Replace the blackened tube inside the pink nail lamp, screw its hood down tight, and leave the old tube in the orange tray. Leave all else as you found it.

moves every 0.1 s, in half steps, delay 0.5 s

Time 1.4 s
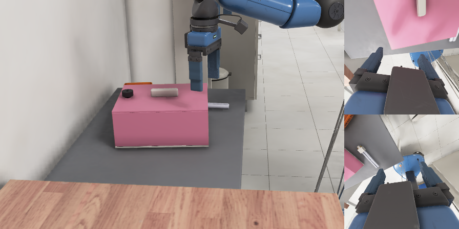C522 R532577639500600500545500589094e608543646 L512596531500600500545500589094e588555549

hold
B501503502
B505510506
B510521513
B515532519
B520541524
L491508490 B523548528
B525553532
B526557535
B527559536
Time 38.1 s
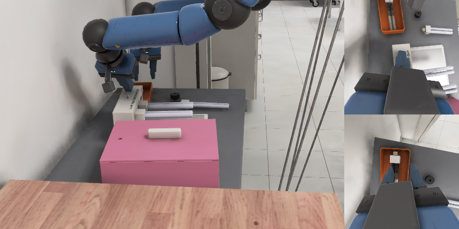C522 R468619623491592538598500521044e555553595 L462608567520577561595500469000e523544504

R561510442503436507500
R557510445503440507500
R545508455501452506500
R532504471499468504500
R516502484501484503500
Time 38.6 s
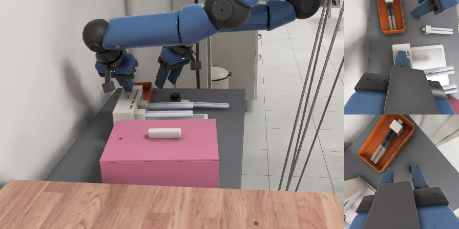C522 R487620607463588530562500578049e587558594 L462608567520577561595500469000e523544504

hold
hold
hold
R500514500
R500528500
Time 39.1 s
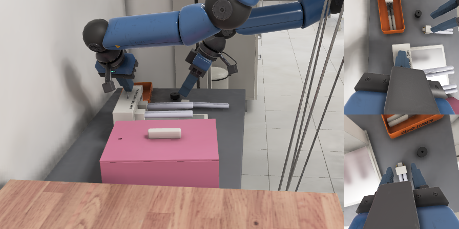C522 R500622594448585510518500598049e608556596 L462608567520577561595500469000e523544504

R498532499
R498532499498500499500
R500530500
R500524500
R500512500
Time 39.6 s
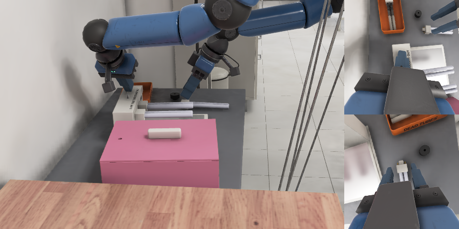C522 R501624593447585509516500599049e609556596 L462608567520577561595500469000e523544504

R500504500
hold
R500500500500500500460
R500498500500500500460
R500498500500500500460
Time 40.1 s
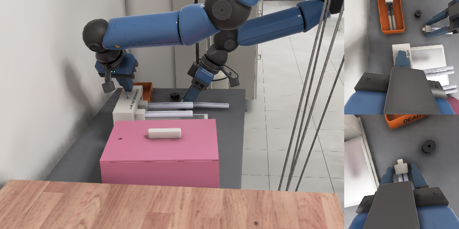C522 R500632593448585508516500599049e606556596 L462608567520577561595500469000e523544504

hold
R500500500500500500460
hold
hold
hold
hold
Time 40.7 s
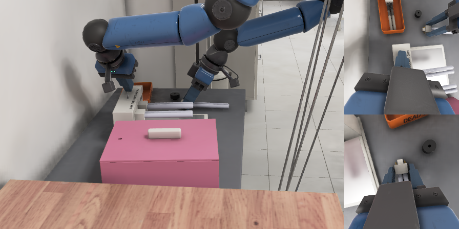C522 R500632593448585508516500599033e606556596 L462608567520577561595500469000e523544504

hold
R499486497
R496470492
R484460477501498498500
R469454460501494498500 L500502500
R458452445499494497500 L502506501
R452454436499492497500 L503512499
R448458431499492497500 L503518499
R448464431499492497500 L504524501
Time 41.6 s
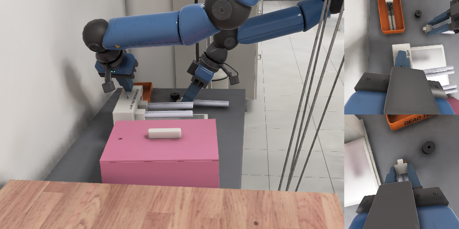C522 R500629592448585508516500599032e607556596 L462608567520577561595500469000e523544504

R449476436499492497500
R454490447499494497500
R469506467498496499500
R484518484
R493514496
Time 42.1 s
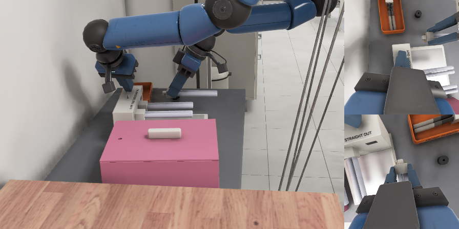C522 R489617577449586506510499599032e595558596 L462608567520576562595501469000e523544504

hold
hold
hold
R496502502
R493504503
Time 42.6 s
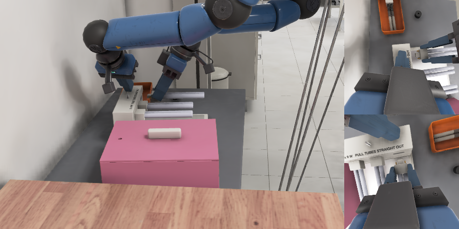C522 R480615565450586503506500600032e583558592 L462608567520576562595501469000e523544504

R491504503
hold
hold
hold
R487502501
R479502503
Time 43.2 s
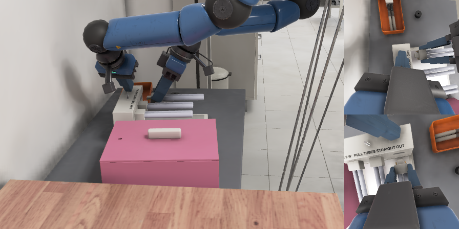C522 R480616565450586503506500600032e583558592 L462608567520576562595501469000e523544504

R477502501
R480502501
R482502502
R481502504
R481502504 L507528500
R481500504 L509530501
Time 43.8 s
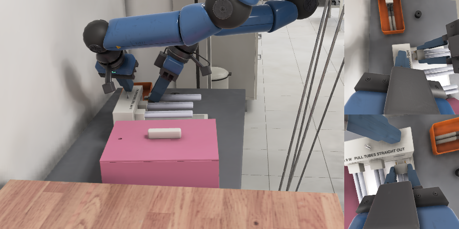C522 R478616565450586503506500600032e581558592 L462608567520576562595501469000e523544504

R481500504 L510534500
R476500503499502504500 L513538499
R469498503 L514540500
R466498504501500506500 L517544500
R465498505 L517544500495500494500
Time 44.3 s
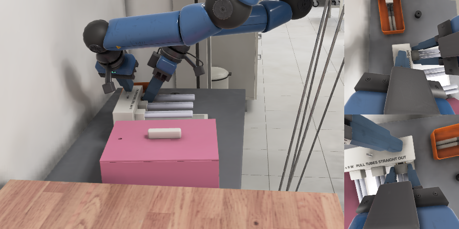C522 R474616565450586503505500600032e577558590 L462608567520576562595501469000e523544504

hold
hold
R471498504 L514540500
R476500503499500504500 L513536499
R481500504 L510532500
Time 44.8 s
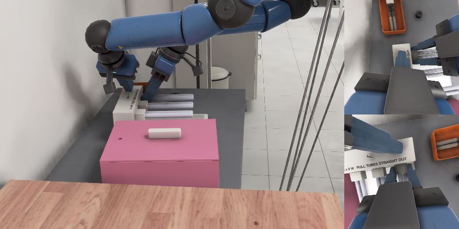C522 R473616565450587503506500600032e576558590 L462608567517576563595504469000e523544504

R486500503501500503500 L507528500
R492502502
R496502502500500500500
R498502503
hold
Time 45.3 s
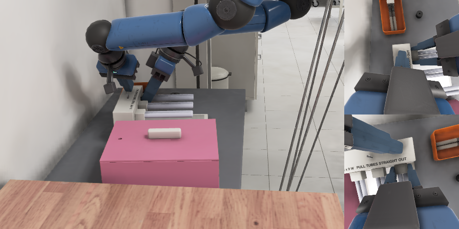C522 R473616565450587503506500600032e576558590 L462608567517576563595503470000e524545504

hold
R498502503500500500513
hold
hold
R499502502
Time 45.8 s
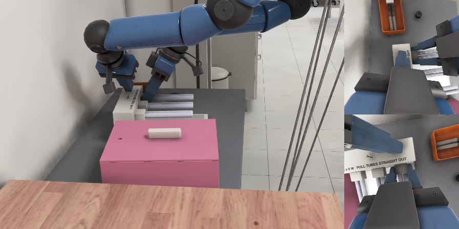C522 R473616565450587503506500600032e577558590 L462608567519576562595501470000e523544504

R497502501
hold
R500496500 L507518500
R510482500 L507502500
R518464502 L510480492496494499500
R523444506499494497500 L512456475496482499500
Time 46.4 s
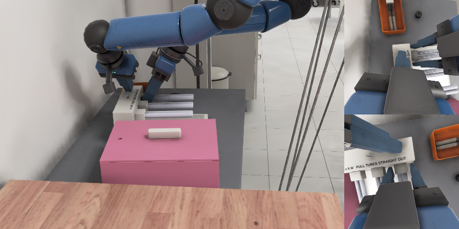C522 R473616566450587503506500600045e577558590 L462608567519576562595501469000e523544504

R525450520500480493500 L518452449493466500540
R525482541502460487500 L523472426490450500500
R522512556504446481500 L525490413488440499500
R519528564505442479500 L523500409488438499500
R517534567507442478500 L521504408489436498500
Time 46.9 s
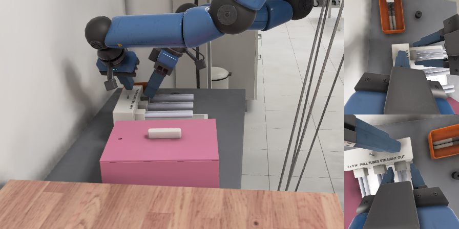C522 R476610566451587502505500600045e580558591 L463605565517577561596500473000e526546503

R519536568511442481500 L523504406488436497500
R522536568512442482500 L526504404489436495500
R522534568514442483500 L528504403490436493500
R522534568517442485500 L530504402490438493500
R522536571519442486500 L530504402491438492500
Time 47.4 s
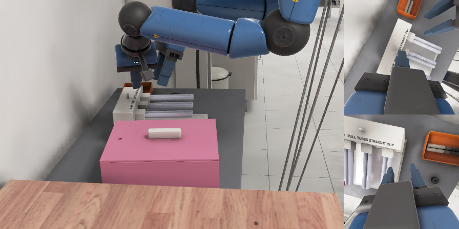C522 R482609579467593487463500593045e581558593 L469599544488583554597500523000e550556492

R520534570518444488500 L529504404492436490500
R517532567518446491500 L529504404492436490500
R511526558516454494500 L530504407493438488500
R510520543512466496500 L531502412495442489500
R506512526508480498500 L528502427497452491500
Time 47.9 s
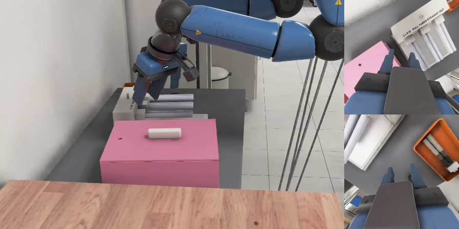C522 R488619598490599487420500560045e573557595 L476600518466589532568500573040e573558487

L519502447497466493500
R500500500502498501500 L511502469499480494500
L505502486499492497500
R500500500
hold
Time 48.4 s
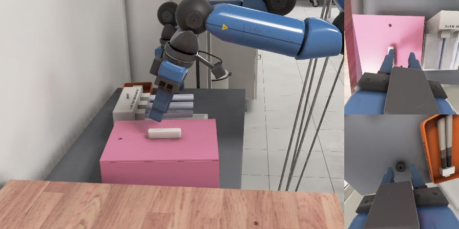C522 R491626613500600499403501522045e569557597 L485600493464593507518499598040e584557487

hold
hold
hold
R504498498
hold
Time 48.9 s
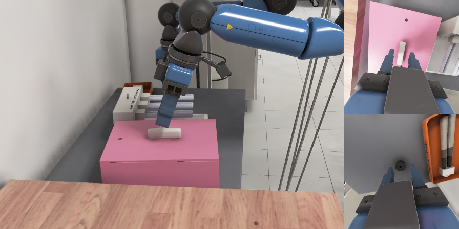C522 R492627614500600500402500520045e569557597 L487601488466594502505500600040e586557488

hold
R501500498
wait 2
R502516501 L500510500
R503530499 L500520500500498500500
R503534499 L500526500
R500530500 L500528500
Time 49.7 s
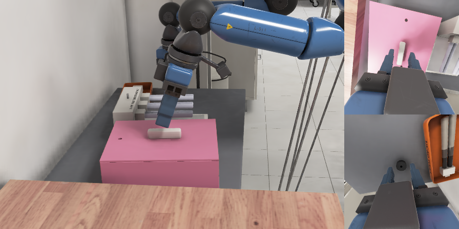C522 R492626613500600500402500521045e570557597 L487601488466594502505500600040e585557488

R500518500 L500524500
L502520501
hold
hold
hold
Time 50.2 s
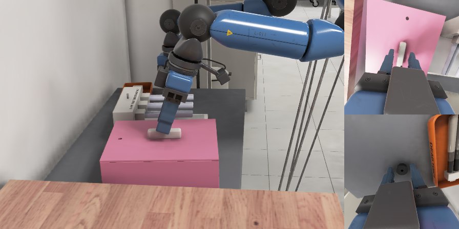C522 R493632613500600500402500521045e569557597 L486605488466594502504500600040e586557488

R500500500500500500460 L498500499500500500460
R500500500500500500460
R500500500500500500460 L500500500
hold
R500498500500500500463
hold
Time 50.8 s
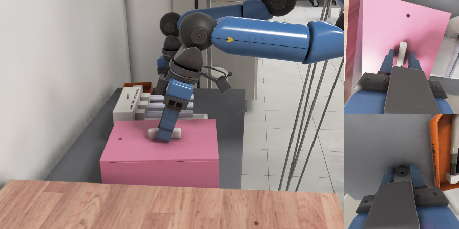C522 R493634613500600500402500521045e569557597 L487609488466594502505500600040e586557487

hold
R500500500
R500494500 L500488500
R500482500 L500472500
R502472501 L500446500
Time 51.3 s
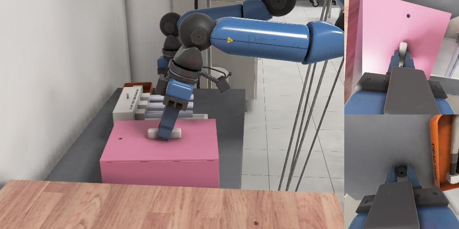C522 R493634613500600500402500521029e569557597 L487609488467594502504500600016e586557488

R503464499 L500420500
R503462499 L500406510
R500470500 L500402524
R499482502 L499410548
L498430574
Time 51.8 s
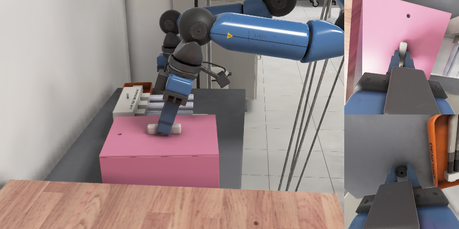C522 R492631613500600500402500521029e569557597 L487605488467594502505500600015e586557488

R500498500 L499456594
L498478605
L500490611
R500500500 L500496611
L500500611
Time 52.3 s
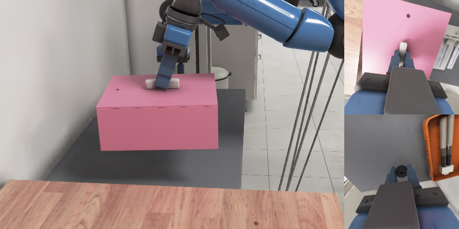C522 R493624613500600500402500521029e570557597 L487581495466594501504500600015e580558486

L498502613
L500506607
L500512597
L500518575
L500524543
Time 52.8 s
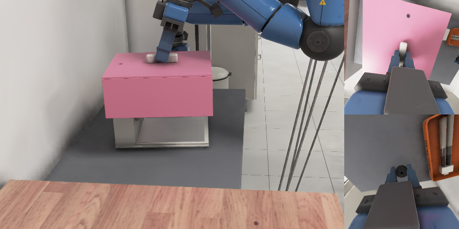C522 R493624613500600500402500521029e570557597 L486576524466594501504500600015e569558487

L500522517502502501500
hold
hold
hold
hold
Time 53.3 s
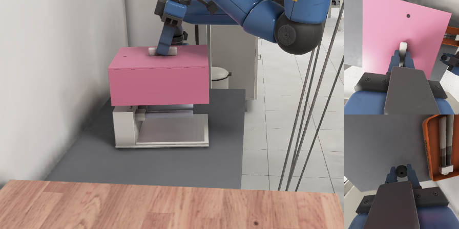C522 R492624613500600500402500521029e570557597 L486580548466594501504500600015e559557497

L502508501
L502516501
L501518498
L501520498
L501534498
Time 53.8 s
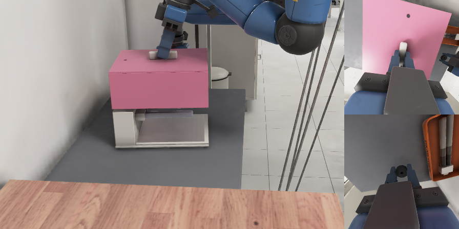C522 R492624613500600500402500521029e570557597 L486582549466594502505499600015e559557497

L502546501
L502554501
L500556500
L500550500
L501538498
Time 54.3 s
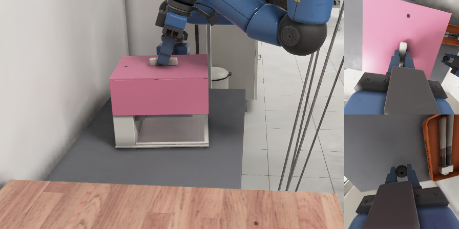C522 R492624613500600500402500521029e570557597 L486587549466594502505499600015e560558496

L503528499
L502520501
L502516501
L500514500
hold
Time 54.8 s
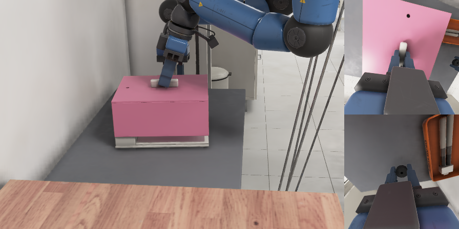C522 R492624613500600500402500521029e570557597 L486601549466594502505500600015e563558493

hold
L501500498
hold
L500498500500500500500
hold
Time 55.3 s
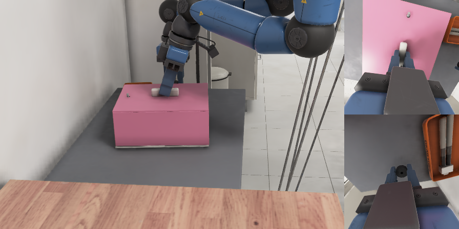C522 R492624613500600500402500521029e570557597 L486607549466594502505500600016e563558493

hold
hold
L500500500500500500525
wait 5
R500498500 L503498499
R499484497500498500500 L503486499
R497466493500496500500 L501470498
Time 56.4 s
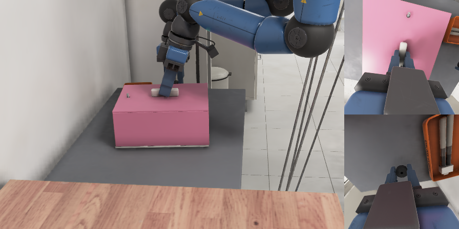C522 R493624613500600500402500521029e570557597 L486607549466594502505500600020e563558493

R489450473500486500500 L506450492500506500500
R476440450500474500500 L513438480500516500500
R465446428501464498500 L528468459500530500500
R459460411501454498500 L540514440500544500500
R454470404500450500500 L538544444500540500500
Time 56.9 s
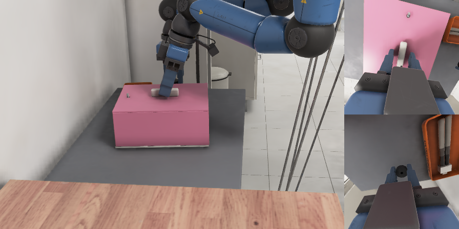C522 R492623613500600500402500520029e570557597 L486606549467594502505500600040e563558493

R453476402497450501500 L527550460499526502500
R453480402497448501500 L515544481499514502500
R453480405500448500500 L505532496
R452480404500450500500 L502524501
R452480404498450499500 L500516500
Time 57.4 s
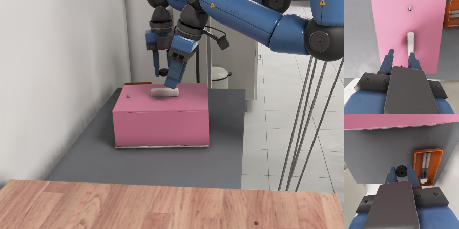C522 R484609595500600501401500488029e564556594 L493599540468594511530500595040e571558485

R455480409497452501500 L503516499
R460482417499456502500 L501516498499500497500
R467486434500466500500
R476490457500478500500
R486496478497488501500
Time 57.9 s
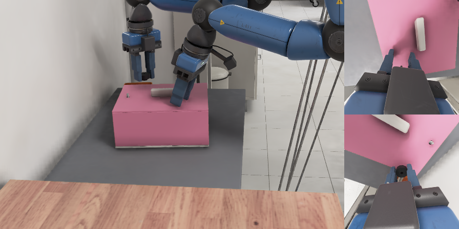C522 R472603571500600501415501447029e550550586 L496608536468594513539500592040e578558480

R495498494
R499500502500500500500
R499500502
hold
R498512499
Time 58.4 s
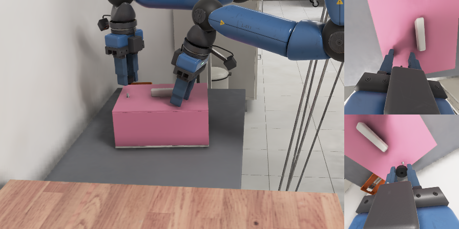C522 R462599551500600501441500419029e538542577 L496608536468594514539500592040e578558480

R500528500
R500532500
R499526502
R497518501
R497514501
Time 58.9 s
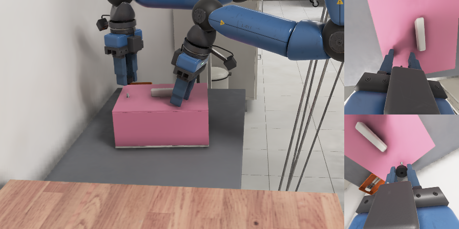C522 R462599551500600500441500419029e537542577 L496608536468594514539500592040e578558480

R498512499
R500516500500504500500
R500512500500536500500
R503504499498580499500
R503504499498604499500
